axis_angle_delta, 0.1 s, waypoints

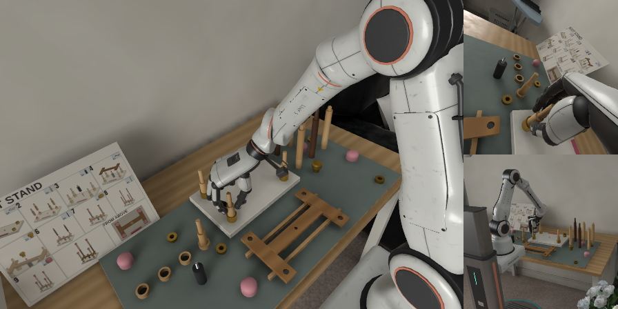R 550 39 107, 3 6 -100, 55 83 7, 19, tips 21 46 177, 34 87 178, 9 86 178, -14 61 79, -31 59 72. Base. Camera 84 351 781, 62 -45 -65, -65 -76 -9

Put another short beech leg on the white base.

position: 0.0 -0.1 3.5; rotation: 0.12 -0.02 -0.99 0.3; gripper: 3.7; thumb: 0.0 -1.1 0.0; index: 0.0 1.1 0.0; middle: 0.0 1.2 0.0; ring: 0.0 -0.3 0.4; little: 0.0 -0.2 0.4
base: 0.1 0.0 0.0
